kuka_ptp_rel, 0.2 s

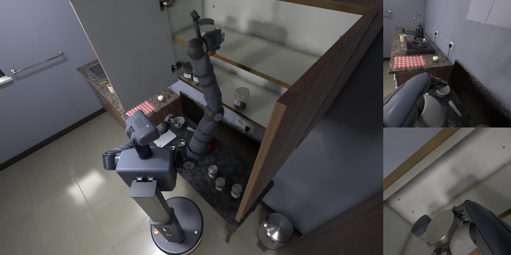R joints 163 28 -68 47 -127 107 -85, 377 -340 1156, 92 28 -29, 30 -95 1, 72, tips 15 5 125, 20 95 127, 4 88 125, -12 89 122, -27 88 110. L joints 50 3 -62 118 -3 -104 117, 507 -93 461, 45 -61 -65, -81 -59 -1, 96, tips 15 13 123, 21 -101 126, 4 -106 125, -13 -107 121, -28 -103 103. Torso joints 855. Camera -476 -331 1513, 65 9 -75, 4 -100 -8

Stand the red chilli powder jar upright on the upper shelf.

R: PTP_REL {A1 0.11, A2 -0.48, A3 -0.17, A4 0.05, A5 -0.17, A6 0.11, A7 0.25}
R: GRIP(56.6)
L: PTP_REL {A1 -0.13, A2 0.36, A3 0.18, A4 0.43, A5 0.11, A6 0.03, A7 -0.02}
